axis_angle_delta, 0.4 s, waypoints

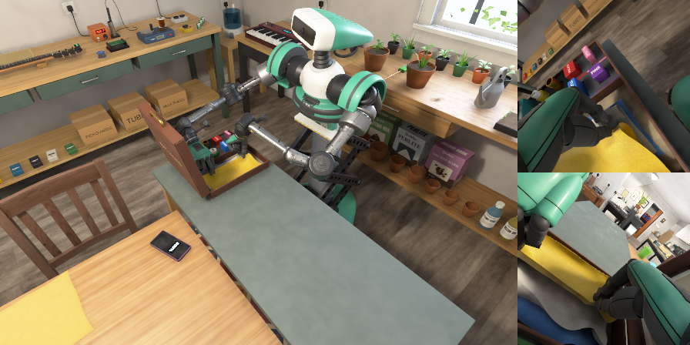R 570 -119 830, 0 31 -95, 1 95 31, 0, tips 14 41 126, 23 49 125, 8 52 126, -10 43 56, -22 42 51. L 403 -118 829, -1 19 -98, 2 98 19, 0, tips 14 -42 125, 27 -48 125, 9 -54 127, -10 -44 56, -22 -42 51. Base. Camera 998 778 1717, -44 -58 -68, -77 63 -4

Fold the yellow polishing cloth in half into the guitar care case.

right position: 0.0 -2.5 -0.1; rotation: -1.00 0.02 -0.03 3.5; thumb: 0.4 2.6 -1.2; index: -0.3 -1.2 -0.5; middle: -0.2 -1.2 -0.7; ring: -0.1 0.0 0.0; little: 0.1 -0.1 0.1
left position: 0.0 -2.5 -0.1; rotation: -0.97 -0.25 0.01 1.9; thumb: 0.4 -2.5 -1.1; index: -0.6 1.1 -0.5; middle: -0.4 1.5 -0.8; ring: 0.0 0.0 0.0; little: 0.0 0.0 0.0
base: 0.0 -0.1 0.0
